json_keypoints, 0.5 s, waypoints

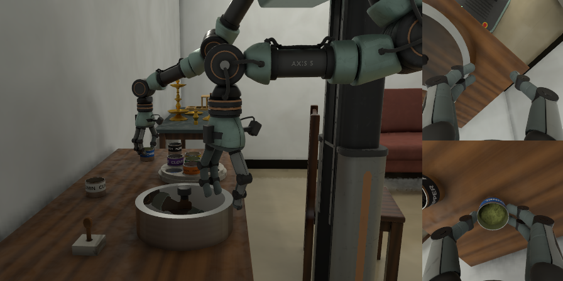R 470 -482 43, 0 0 -100, 54 84 0, 46, tips 0 -32 145, 12 31 147, -12 31 147. L 237 268 133, 0 0 -100, -50 86 -1, 61, tips 0 40 145, 12 -39 146, -12 -38 146. Base. Camera 295 913 373, -5 -98 -21, -100 5 -1
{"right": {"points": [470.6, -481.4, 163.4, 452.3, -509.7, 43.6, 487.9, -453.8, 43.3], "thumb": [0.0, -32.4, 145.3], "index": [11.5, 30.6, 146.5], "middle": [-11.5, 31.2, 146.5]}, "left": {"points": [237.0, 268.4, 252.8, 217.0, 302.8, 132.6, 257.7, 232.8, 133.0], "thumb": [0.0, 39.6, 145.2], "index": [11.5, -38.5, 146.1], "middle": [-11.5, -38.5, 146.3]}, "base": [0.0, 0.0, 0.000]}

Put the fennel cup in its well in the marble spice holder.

{"right": {"points": [463.0, -466.3, 199.0, 448.7, -487.3, 79.0, 476.7, -445.3, 78.9], "thumb": [0.0, -16.5, 141.5], "index": [11.5, 18.6, 143.5], "middle": [-11.5, 18.2, 143.5]}, "left": {"points": [236.9, 268.3, 252.9, 216.8, 303.1, 132.6, 258.0, 232.2, 133.1], "thumb": [0.0, 39.8, 145.2], "index": [11.5, -38.8, 146.1], "middle": [-11.5, -38.8, 146.4]}, "base": [0.1, -0.1, 0.000]}
